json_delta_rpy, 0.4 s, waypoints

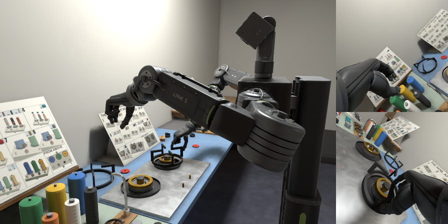R 439 -174 94, 17 12 -98, 75 62 20, 35, tips 14 8 104, 14 74 106, 5 38 53, -9 36 47, -18 35 42. L 440 380 368, 34 -9 -94, -91 24 -35, 22, tips 13 -22 104, 20 -56 105, 5 -56 105, -8 -34 55, -18 -33 50. Base. Camera 50 998 555, 35 -91 -21, -94 -35 0

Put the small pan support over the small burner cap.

{"right": {"position": {"x": 0.6, "y": -0.9, "z": -8.1}, "rotation": {"roll": 1.0, "pitch": -1.4, "yaw": 0.3}, "grip": 0.24, "thumb": {"thumb_x": 3.0, "thumb_y": 36.9, "thumb_z": -10.6}, "index": {"index_x": 1.8, "index_y": -34.1, "index_z": -7.0}, "middle": {"middle_x": 0.0, "middle_y": -0.5, "middle_z": 0.7}, "ring": {"ring_x": 0.3, "ring_y": -0.2, "ring_z": -0.2}, "little": {"little_x": 0.3, "little_y": 0.0, "little_z": -0.1}}, "left": {"position": {"x": -0.5, "y": -0.2, "z": 0.3}, "thumb": {"thumb_x": 0.2, "thumb_y": -0.2, "thumb_z": 0.0}, "middle": {"middle_x": 0.3, "middle_y": -0.3, "middle_z": -0.7}, "ring": {"ring_x": 0.0, "ring_y": 0.0, "ring_z": -0.3}, "little": {"little_x": 0.2, "little_y": 0.0, "little_z": 0.0}}, "base": {"forward": 0.2, "left": 0.0, "turn_left": 0.0}}
